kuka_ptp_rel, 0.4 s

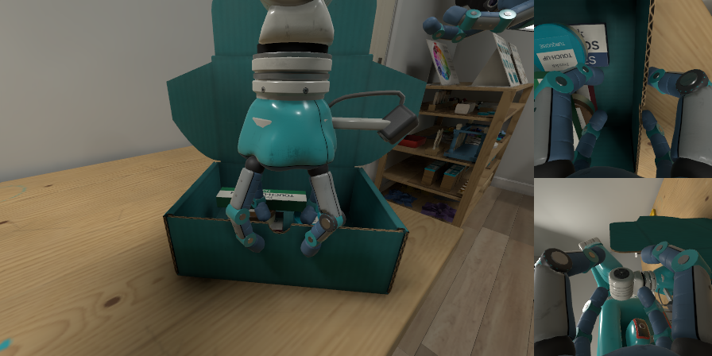R joints 55 63 -37 91 -27 57 -25, 510 -172 290, 4 99 -10, -72 -4 -69, 49, tips 0 -31 123, 32 0 123, 0 31 123, -32 0 123. L joints 106 27 -96 104 -80 67 -43, 367 6 65, 0 1 -100, -74 -68 0, 54, tips 0 34 123, 33 0 123, 0 -34 123, -34 0 123. Torso joints 362. Base. Head 5 24. Camera 170 8 207, 91 7 -41, 8 -100 0

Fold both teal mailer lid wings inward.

R: PTP_REL {A1 2.84, A2 -4.15, A3 -1.97, A4 -3.19, A5 -2.16, A6 -0.88, A7 -0.29}
R: GRIP(49.6)
L: PTP_REL {A1 0.31, A2 0.09, A3 1.38, A4 -4.54, A5 2.27, A6 2.19, A7 -4.64}
L: GRIP(48.8)
L: SET_thumb({thumb_x 0.0, thumb_y 0.2, thumb_z 0.4})
L: SET_index({index_x 2.3, index_y 0.0, index_z 0.3})
L: SET_middle({middle_x 0.0, middle_y -1.7, middle_z 0.3})
L: SET_ring({ring_x -2.2, ring_y 0.0, ring_z 0.6})
